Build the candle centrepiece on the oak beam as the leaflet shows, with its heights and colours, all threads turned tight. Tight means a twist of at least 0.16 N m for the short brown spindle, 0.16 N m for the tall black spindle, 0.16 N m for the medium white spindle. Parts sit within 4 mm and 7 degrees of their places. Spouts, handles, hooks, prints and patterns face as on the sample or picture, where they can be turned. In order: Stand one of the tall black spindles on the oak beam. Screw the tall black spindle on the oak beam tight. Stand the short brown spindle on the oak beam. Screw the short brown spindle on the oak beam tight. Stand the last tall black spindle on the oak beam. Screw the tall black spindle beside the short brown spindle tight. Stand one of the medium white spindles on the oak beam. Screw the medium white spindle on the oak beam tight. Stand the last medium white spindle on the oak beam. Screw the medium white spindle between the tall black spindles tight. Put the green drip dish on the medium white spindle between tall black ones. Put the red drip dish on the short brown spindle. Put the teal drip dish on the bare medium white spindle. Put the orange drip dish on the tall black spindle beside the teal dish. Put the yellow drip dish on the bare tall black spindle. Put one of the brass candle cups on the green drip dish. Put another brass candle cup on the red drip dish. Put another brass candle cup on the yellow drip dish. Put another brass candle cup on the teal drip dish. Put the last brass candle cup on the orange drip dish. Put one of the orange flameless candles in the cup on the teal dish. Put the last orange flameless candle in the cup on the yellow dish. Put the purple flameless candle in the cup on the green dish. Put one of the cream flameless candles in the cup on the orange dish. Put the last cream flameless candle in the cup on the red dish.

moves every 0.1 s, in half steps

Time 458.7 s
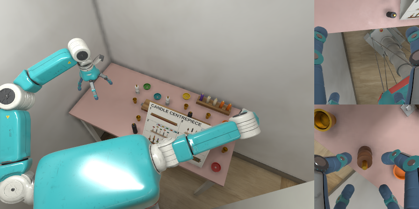C557 R621768373499600500544500590059t500464623i536500623m500536623r464500623e589662335 L429670392500600499597500524126t500573623i573500623m500427623r427500623e373636351

hold
R501520499t500505500i495500500m500495500r506500500
R504544496
R504556496t500505500m500495500
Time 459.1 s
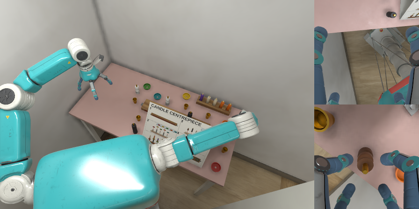C557 R622771373499600500544500590054t500466623i534500623m500534623r467500624e589665337 L429670392500600499597500524126t500573623i573500623m500427623r427500623e373636351

R503558497t500505500i495500500m500495500r506500500
R501546499t500505500i495500500m500495500r506500500
R500532500t500505500i495500500m500495500r506500500e496526516
R500516500t500505500i495500500m500495500r506500500
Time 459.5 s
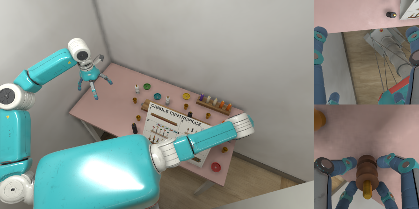C557 R622782373499600500544501590042t500473623i528500623m500528623r473500624e589673340 L429670392500600499597500524126t500573623i573500623m500427623r427500623e373636351

Rt500505500i495500500m500495500r506500500
Rt500505500i495500500m500495500r506500500
R500496497t500505500i495500500m500495500r506500500
Rt500505500i495500500m500495500r506500500
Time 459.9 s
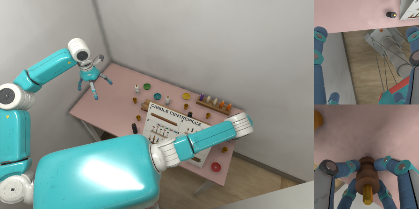C557 R622784373499600500544500590030t500479623i522500623m500522623r480500624e589674341 L429670392500600499597500524126t500573623i573500623m500427623r427500623e373636351

Rt500505500i495500500m500495500
Rt500501499i498500499m500498499r504500498
Rt500508496i487500494m500487494r514500493
Rt500516491i477500487m500477487r524500485
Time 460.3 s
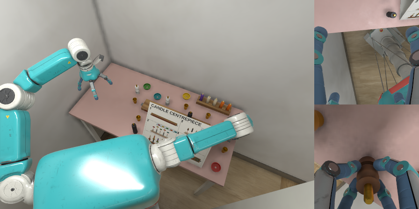C557 R622784373499600500544500590026t500481623i521500623m500520623r482500624e589674341 L429670392500600499597500524126t500573623i573500623m500427623r427500623e373636351

Rt500520488i471500482m500472482r529500480
R500494500500498500500m500473483r529500481
R499470501500492500500t500519489m500473484r528500482
R493442507501486499500r527500483
